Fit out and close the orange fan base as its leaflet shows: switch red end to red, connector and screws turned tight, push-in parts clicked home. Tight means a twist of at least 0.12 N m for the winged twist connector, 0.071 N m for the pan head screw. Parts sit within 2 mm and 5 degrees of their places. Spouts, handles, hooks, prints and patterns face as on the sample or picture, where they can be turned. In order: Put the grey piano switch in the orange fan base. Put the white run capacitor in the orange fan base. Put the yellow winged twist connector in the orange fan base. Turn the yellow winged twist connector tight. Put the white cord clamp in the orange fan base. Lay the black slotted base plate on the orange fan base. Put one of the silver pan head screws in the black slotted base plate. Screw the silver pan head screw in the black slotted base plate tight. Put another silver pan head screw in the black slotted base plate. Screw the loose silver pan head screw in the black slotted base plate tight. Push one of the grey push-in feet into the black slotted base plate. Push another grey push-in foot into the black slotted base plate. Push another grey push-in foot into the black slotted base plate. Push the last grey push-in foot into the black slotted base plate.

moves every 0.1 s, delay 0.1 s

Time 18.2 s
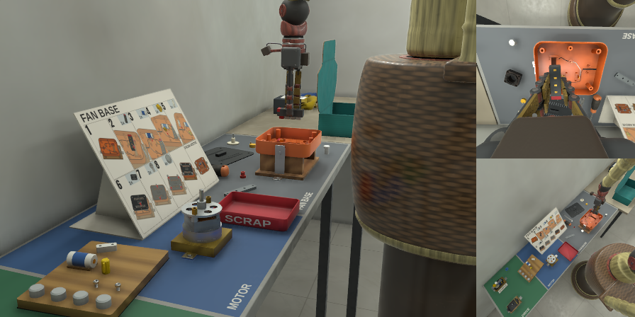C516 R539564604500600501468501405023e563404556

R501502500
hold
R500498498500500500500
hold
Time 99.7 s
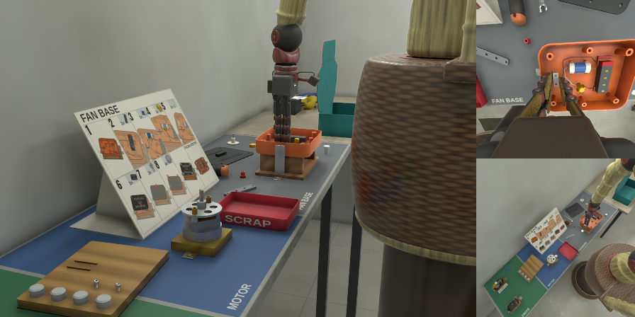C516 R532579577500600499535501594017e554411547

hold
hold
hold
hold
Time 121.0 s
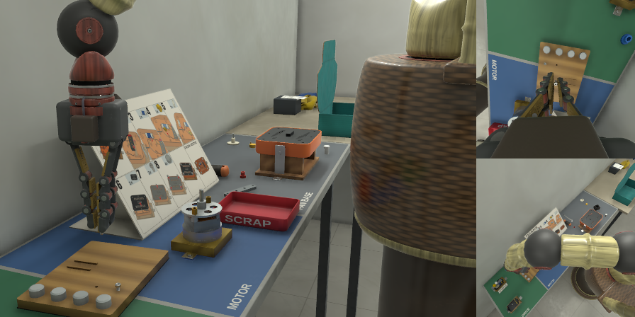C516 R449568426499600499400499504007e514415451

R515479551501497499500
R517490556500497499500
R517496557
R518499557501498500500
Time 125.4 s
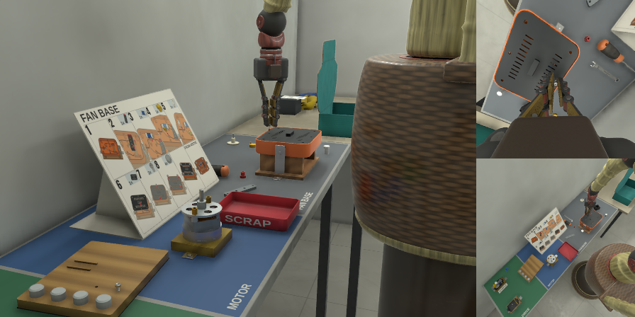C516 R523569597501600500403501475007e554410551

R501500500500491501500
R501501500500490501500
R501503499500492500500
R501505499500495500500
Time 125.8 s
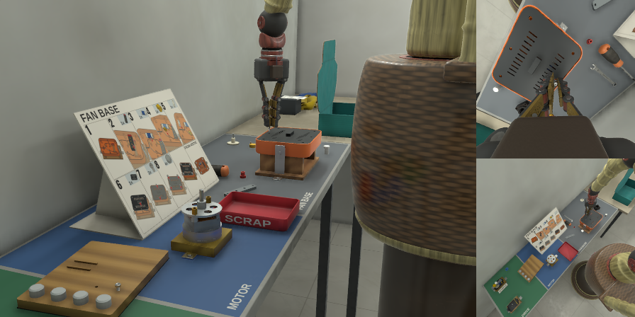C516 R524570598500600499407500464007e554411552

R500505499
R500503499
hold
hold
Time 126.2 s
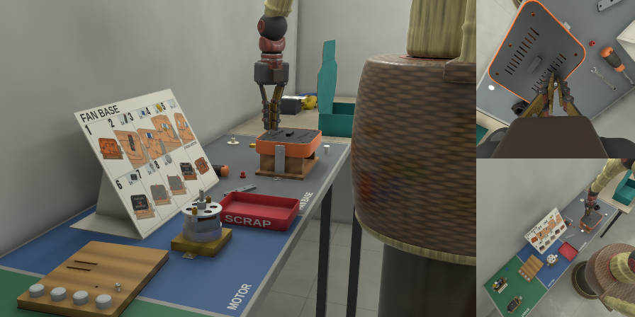C516 R523573598500600499408500462007e554413553

hold
hold
R500500499
R500502499
R500504499
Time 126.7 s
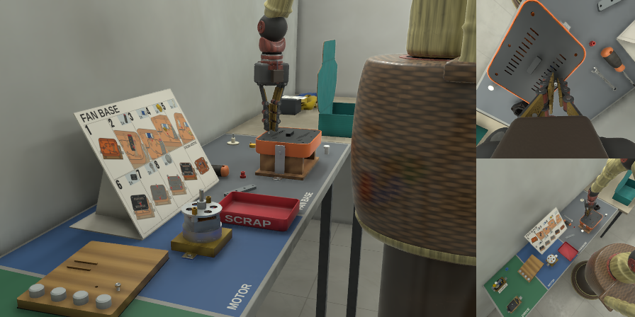C516 R523573598500600499408500462007e554413553

R500504499
hold
hold
R500500499500509500500
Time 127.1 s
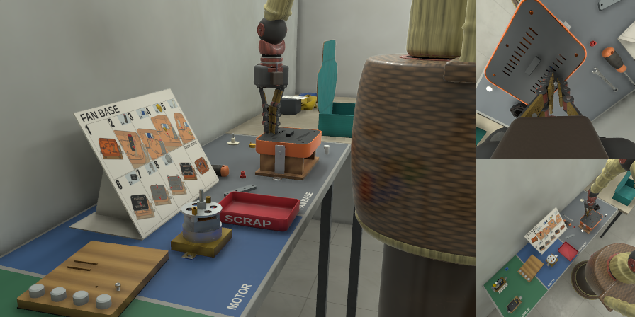C516 R523575598500600499408500462007e553415554

R499500499500520500500
R499499499501530500500
R499499499500537500500
R498499499500540500500
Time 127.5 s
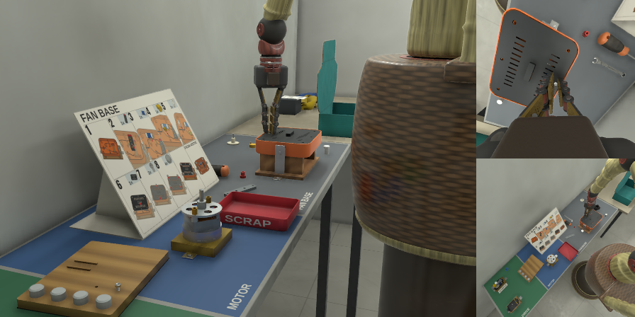C516 R523575598500600499400500500007e553415553

R498499500500540500500
R498499500500540500500
R499499500500540500500
R499499501500540500500
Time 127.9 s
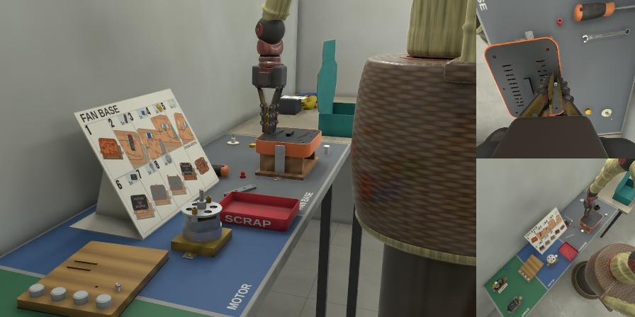C516 R522575598500600499416501555007e552415553

R499499501500540500500
R499498501500541500500
R499498501500541500500
R500498501500540500500
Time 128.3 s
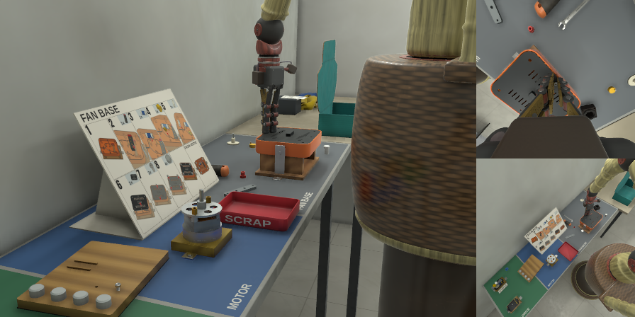C516 R521575598500600499461501592007e552415554

R500498501501539500500
R500498502501540500500
R501498502500540500500
R501498502500540501500
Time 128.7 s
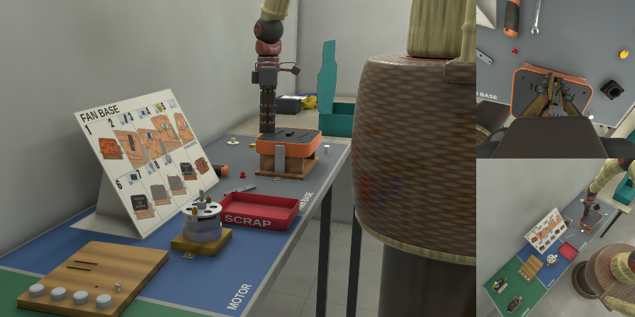C516 R521575599500600499518501598007e552416554

R501498501501539500500
R501497501501539500500
R502497501500539500500
R502497501500534500500
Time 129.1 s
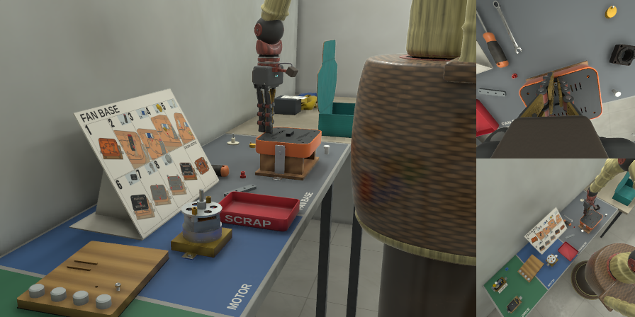C516 R522575600500600499569501573007e552416554

R502497501500526500500
R501497500501514500500
R501497500501505500500
hold
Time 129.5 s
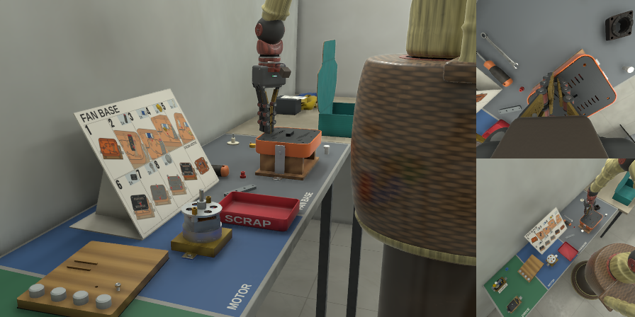C516 R522575600500600499584500554007e553416554

hold
R501497500500509500500
R501497500500520500500
R502497500500530500500
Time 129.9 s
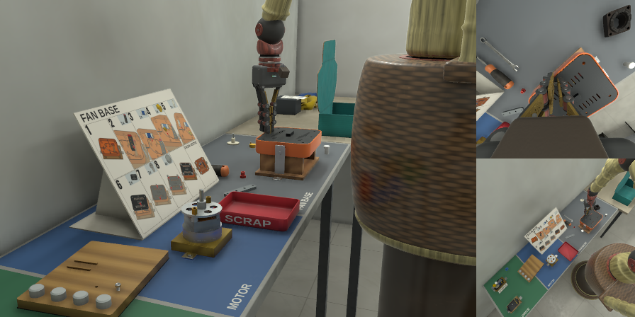C516 R522575600500600499591500541007e553416555

R502497500501536500500
R503497500501539500500
R503497500500539500500
R503497499500539500500
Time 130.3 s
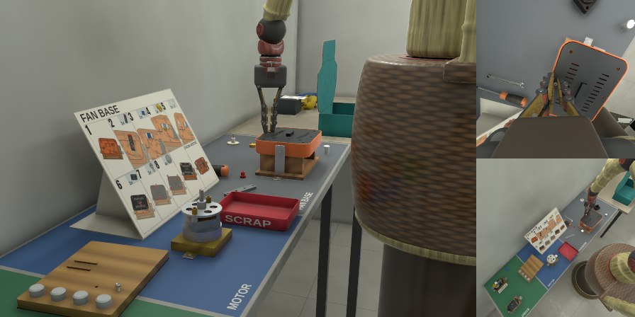C516 R523575600500600499599500488007e553415555

R503497499500540500500
R503497499500540500500
R502497498500540499500
R502497498500540499500
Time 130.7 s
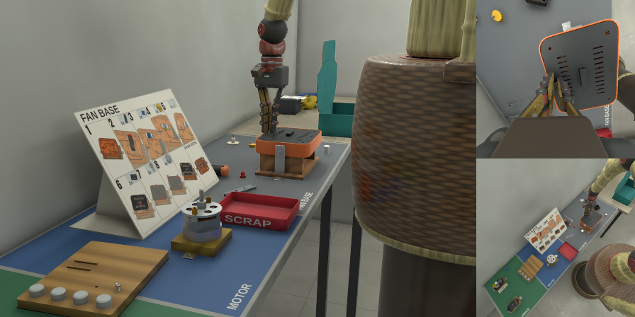C516 R524575600500600499576499435007e553415555

R502497498500540500500
R502497498500540500500
R502497498500540500500
R501497497500540500500
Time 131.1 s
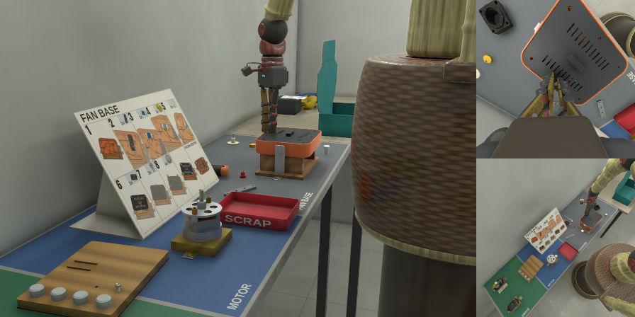C516 R524575599500600499528499404007e554415554

R501497497500540500500
R501497497500540500500
R500497497500540500500
R500497497500540500500
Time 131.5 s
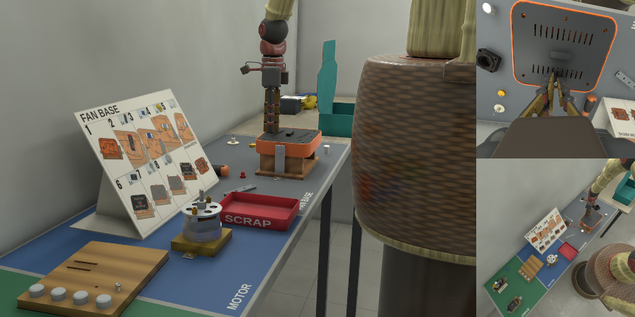C516 R524575599500600499470499405007e554415554

R500497498500538500500
R500497498500533500500
R500497498500526500500
R500497499500515500500
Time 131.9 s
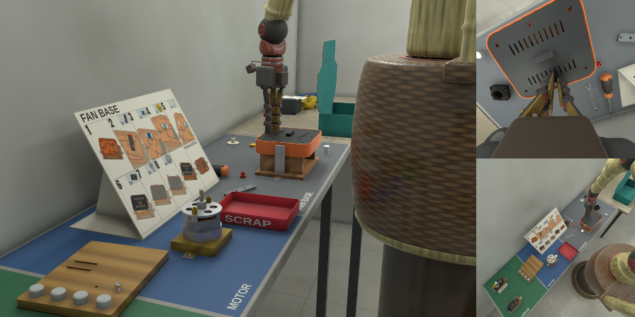C516 R524575598500600499429499429007e553414554

hold
hold
R501497499500500500510
R501497499500500500508
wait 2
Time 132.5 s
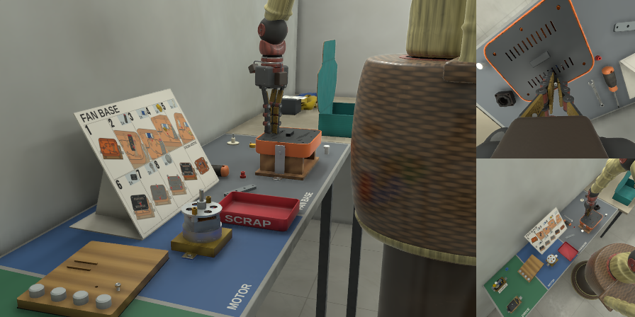C516 R524575598500600499426499433007e553415554

hold
hold
R500499498500498500500
R500497498500491500500
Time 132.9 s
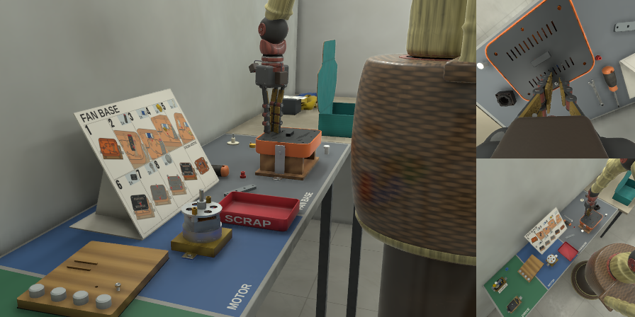C516 R524575598500600499426499433016e553414554

R500496499500482500500
R501496500501467500500
R502497500501454500500
R502498500500448500500
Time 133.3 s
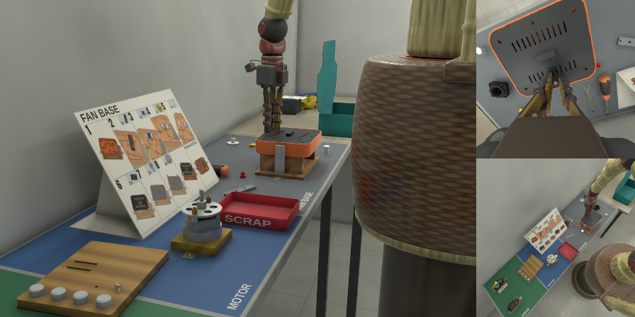C516 R524574598500600500454500411016e554414553

R501498501500447500500
R500499501500447500500
R500498501501447500500
R499498500501446500500
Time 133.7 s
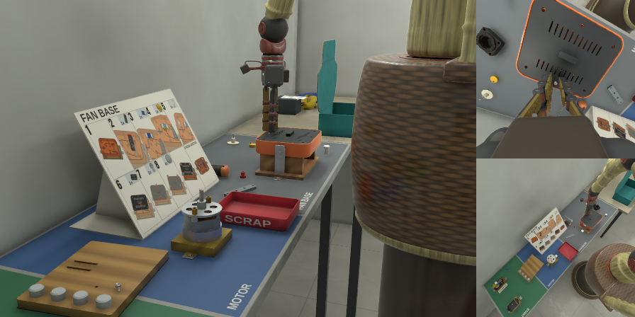C516 R524574599500600499529499404016e554414554

R499498500500446500500
R499498500500447500500
R499498501500447500500
R498498500501446500500
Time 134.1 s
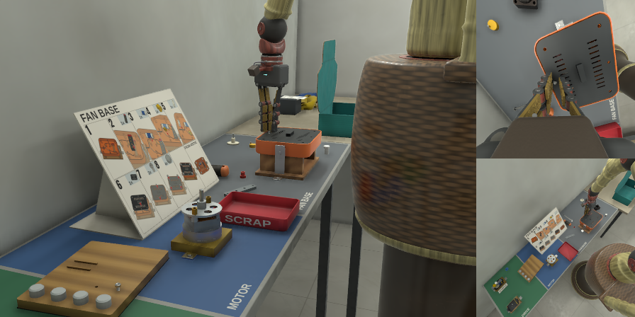C516 R524574600500600499588500453016e554415554

R498498499501446500500
R498498498500447500500
R499498498500447500500
R499499498500446500500
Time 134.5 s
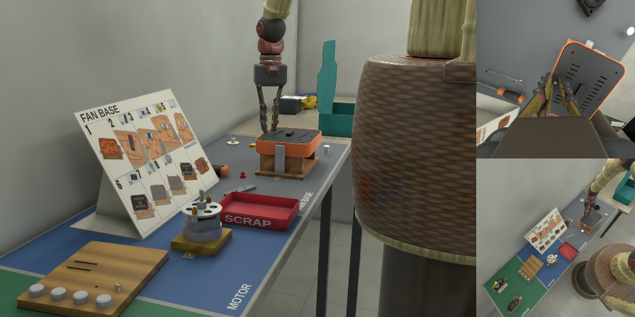C516 R523574600500600499596500529016e553415554

R499499497500446500500
R499498497500447500500
R499498497501447500500
R500498497501447500500
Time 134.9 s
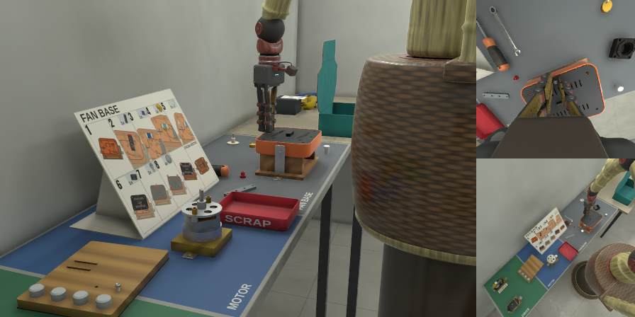C516 R522574600500600499548501588016e553415553

R500498496500446500500
R500498496500446500500
R501498497500447500500
R501498497500447500500
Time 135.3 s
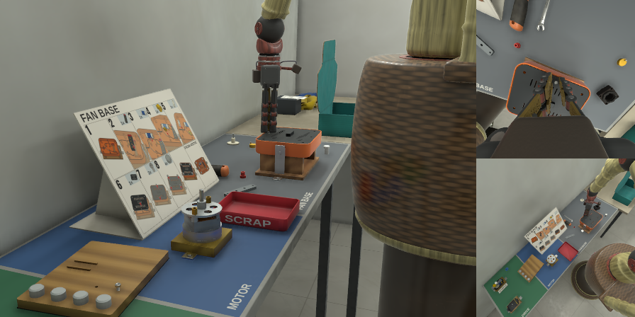C516 R522574598500600499472501596016e552415553

R502498497500447500500
R502498497501446501500
R502498498501446501500
R502498498500447500500
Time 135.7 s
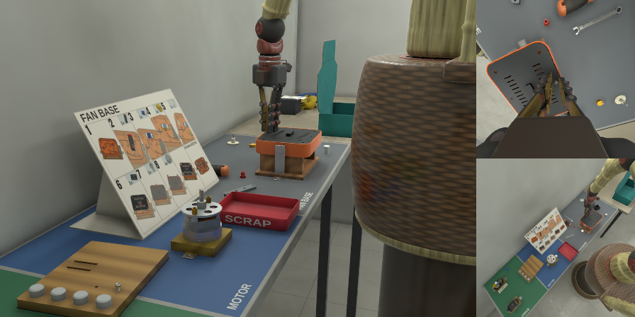C516 R522574598500600500412500548016e553414553

R503499498500449499500
R502501498500460500500
R500502498500473500500
R500501498500487500500
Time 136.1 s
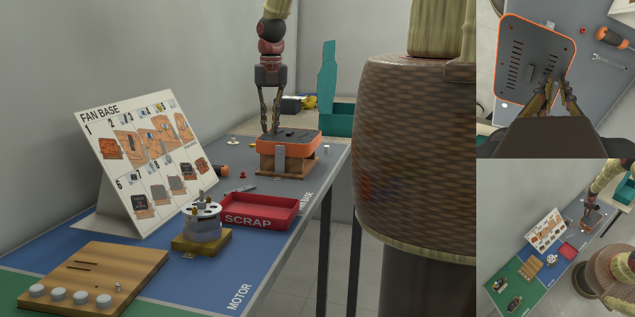C516 R523575598500600499401500485016e553415553

hold
hold
hold
hold
R500499499501500500485
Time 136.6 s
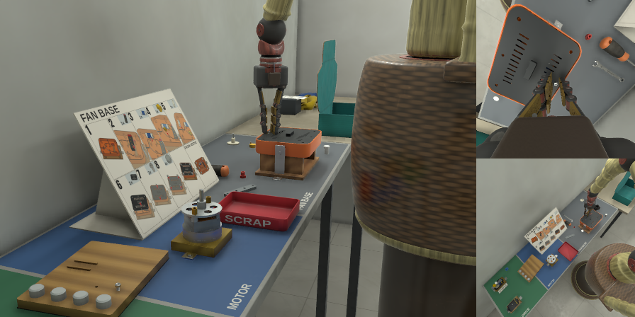C516 R523575598500600499402500478016e553415553

hold
hold
hold
hold
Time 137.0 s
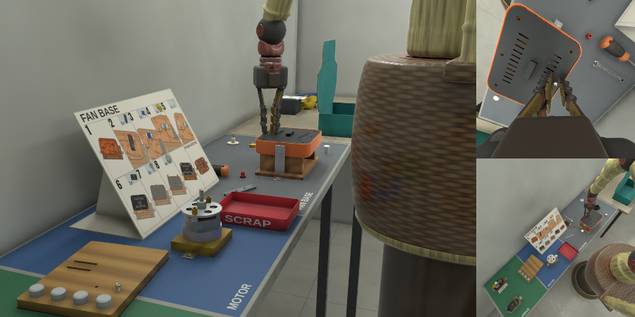C516 R523575598500600500402500478012e553415553

hold
hold
hold
hold
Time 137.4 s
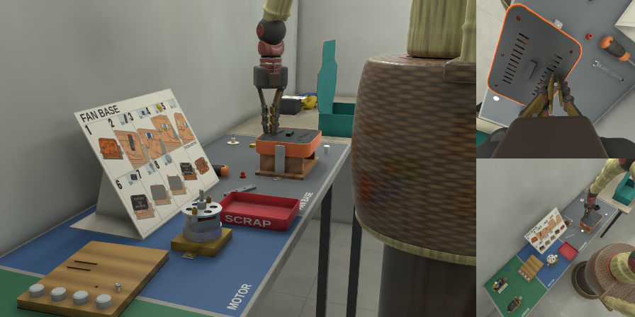C516 R523575598500600500402500478008e553415553

hold
R500498499500505500500
R500498499500515500500
R499498499500525501500
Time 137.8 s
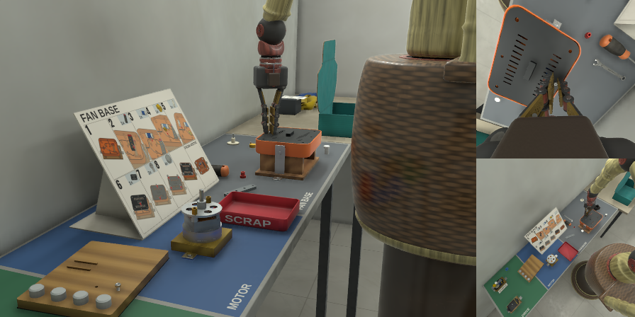C516 R523575598501600500401501488008e553415553

R498498499500534501500
R498498499500539500500
R498498500500541500500
R498498500500541500500
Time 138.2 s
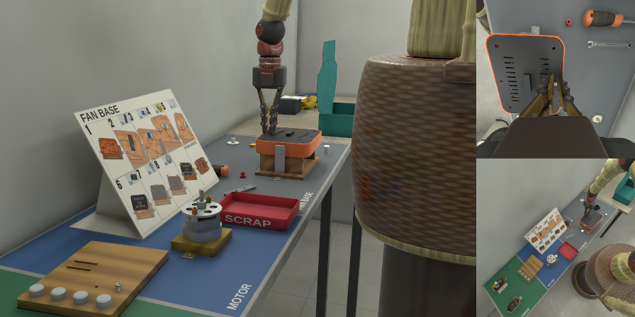C516 R522575598500600499409501541008e552415553

R498498500500541500500
R499498501500541501500
R499498501500541501500
R499498501500541500500
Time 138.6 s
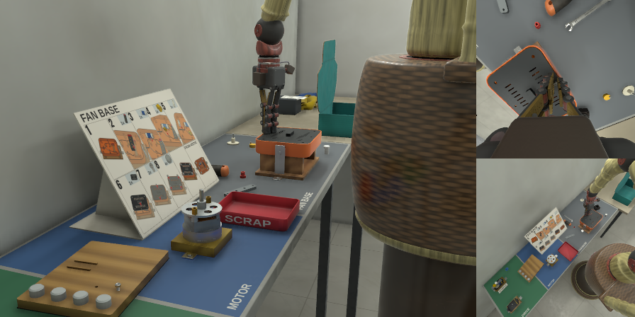C516 R522575598500600499448501585008e552416553

R499498501500541500500
R500498501501541500500
R500498501501541500500
R500498501500540500500
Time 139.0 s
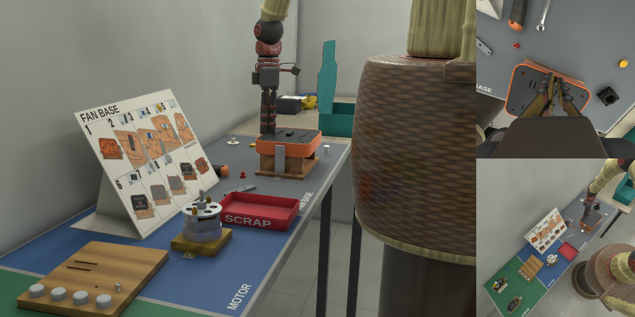C516 R521575599501600499505501600007e552416554

R501498502500541501500
R501498501500541501500
R501498501501541500500
R502498501500541500500
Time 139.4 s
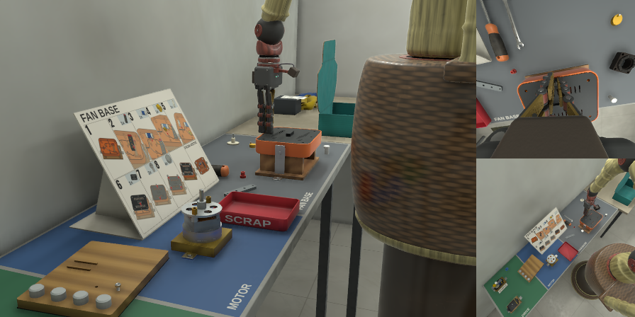C516 R522575600500600499560501580007e552416554

R502498501500541500500
R502498501500541500500
R502498500501540500500
R503498500501541500500
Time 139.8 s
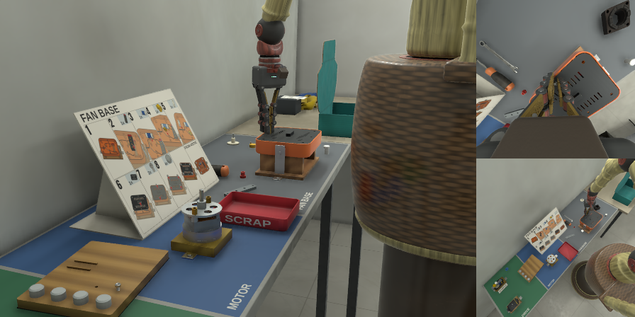C516 R522575600500600499595500532008e553416554

R503498500500541500500
R503498499500541500500
R503498499500541500500
R503498499500541500500
